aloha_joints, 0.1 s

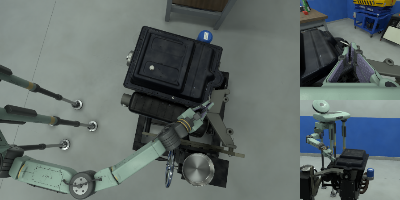R joints -37 97 -93 52 -69 23 -14, 513 831 1012, -8 93 -35, 100 8 0, 4. Torso joints 617. Camera 476 552 1885, -14 9 -99, 56 83 0
[-0.643, 1.697, -1.616, 0.912, -1.211, 0.410, -0.247, 0.03, 0.617]

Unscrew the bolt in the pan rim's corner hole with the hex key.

[-0.687, 1.598, -1.403, 0.766, -1.088, 0.578, -0.618, 0.00, 0.618]
